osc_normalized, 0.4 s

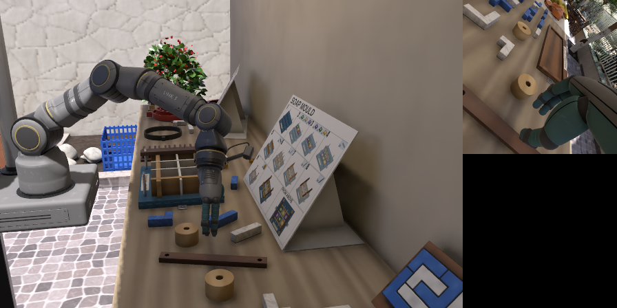R 469 -400 89, 0 0 -100, -29 -96 0, 32, tips 13 17 104, 18 62 105, 3 62 105. Base. Camera 367 -1142 490, 17 93 -32, 98 -18 0

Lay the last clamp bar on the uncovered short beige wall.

[-0.003, 0.008, -0.066, 0.000, 0.000, 0.000, 0.17, 0.000, -0.006, 0.000, 0.000, 0.000, 0.000, 0.000, 0.000, 0.000, 0.000, 0.005, -0.001]
